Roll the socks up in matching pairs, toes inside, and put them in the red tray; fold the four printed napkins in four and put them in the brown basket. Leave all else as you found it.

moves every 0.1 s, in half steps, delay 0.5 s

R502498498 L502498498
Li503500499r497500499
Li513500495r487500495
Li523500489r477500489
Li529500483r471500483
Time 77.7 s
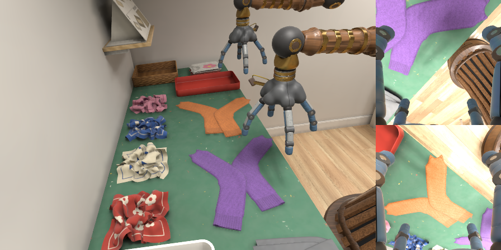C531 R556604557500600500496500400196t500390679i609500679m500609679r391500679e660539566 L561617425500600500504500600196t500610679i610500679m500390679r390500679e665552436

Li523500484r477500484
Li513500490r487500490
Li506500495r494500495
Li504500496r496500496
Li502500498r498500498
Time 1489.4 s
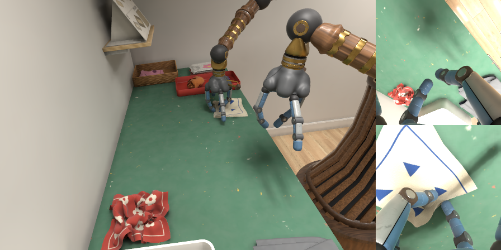C531 R522654538493600499401493492016t500485679i640500661m500521683r360500660e590539610 L555605415483598499598517508015t500505676i639500661m500471679r360500660e652572367

R502500502498500506500
R504500500498500506500
hold
hold
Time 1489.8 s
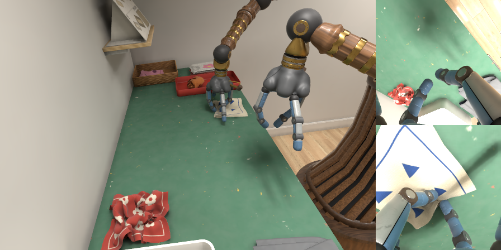C531 R522654538489599499401489492012t500485679i640500661m500517683r360500660e591538612 L555605415483598499598517508015t500505676i639500661m500471679r360500660e652572367

hold
R500500500502500496500
R500502500501500490500
R500502500501500488500
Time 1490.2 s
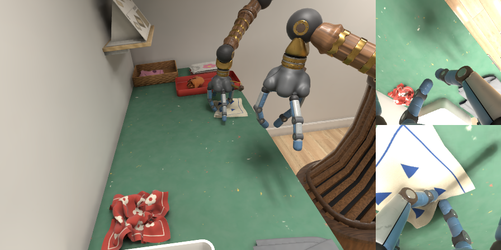C531 R522654538484599499402484492011t500485679i640500661m500516682r360500660e592539613 L555605415483598499598517508015t500505676i639500661m500471679r360500660e652572367

R500500500501500490500
R500500500500500494500
Rm500496498
R504500502m500494498
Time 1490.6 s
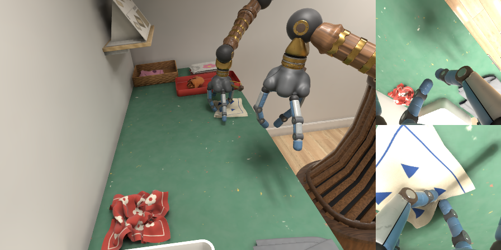C531 R522654538488599499401488492011t500486679i640500661m500516682r360500660e591538612 L555605415483598499598517508015t500505676i639500661m500471679r360500660e652572367

Rm500493498
hold
Rm500492497
Rt500510497m501507501
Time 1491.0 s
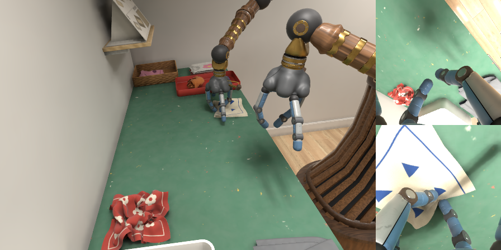C531 R522654538493600499401493492011t500485679i640500661m499515682r360500660e589538610 L555605415483598499598517508015t500505676i639500661m500471679r360500660e652572367

Rm501490494
hold
Rt500502499
hold
hold
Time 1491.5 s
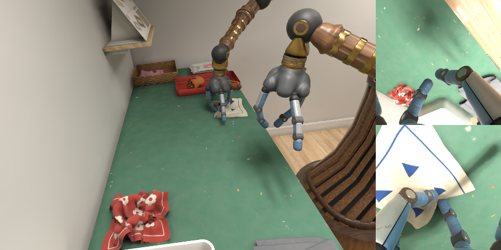C531 R522654538493600499401493492009t500485679i640500661m499514682r360500660e590538610 L555605415483598499598517508015t500505676i639500661m500471679r360500660e652572367

hold
hold
hold
hold
